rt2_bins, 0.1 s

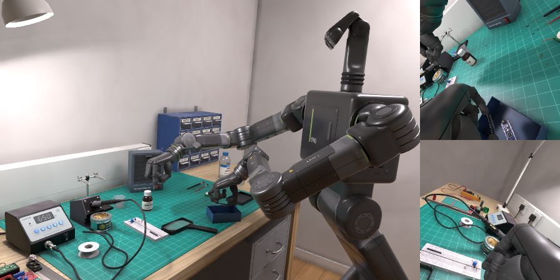R 569 -202 120, 17 40 -90, 81 47 36, 0, tips 22 44 80, 17 48 125, 6 44 74, -10 40 66, -22 38 60. L 322 -193 52, 2 5 -100, -94 35 0, 20, tips 16 -23 107, 17 -71 108, 6 -45 62, -10 -44 56, -22 -42 51. Camera 575 896 502, -17 -97 -18, -99 16 7

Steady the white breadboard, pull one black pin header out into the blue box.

0 128 128 128 128 128 128 255 128 128 128 128 128 128 128 128 128 128 128 128 128 128 128 128 128 128 128 128 128 243 128 128 128 128 128 128 128 128 128 128 128 128 128 128 128
